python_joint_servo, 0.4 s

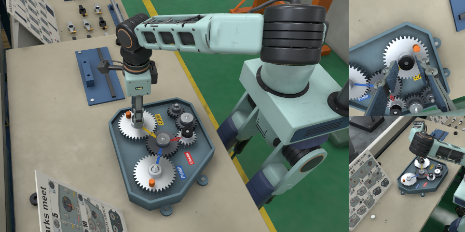R joints -48 57 -75 119 65 62 128, 439 -67 95, 0 -2 -100, -16 -99 2, 41. Torso joints 405. Base. Camera 605 551 828, -27 -60 -75, -94 34 7
arm.servo_j([-0.830, 0.990, -1.317, 2.085, 1.126, 1.088, 2.230])
arm.gripper.move(0.041)
torso.move(0.405)
base.move(0.000, 0.000, 0.000)

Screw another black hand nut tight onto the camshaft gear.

arm.servo_j([-0.801, 0.908, -1.252, 2.082, 1.050, 1.017, 1.747])
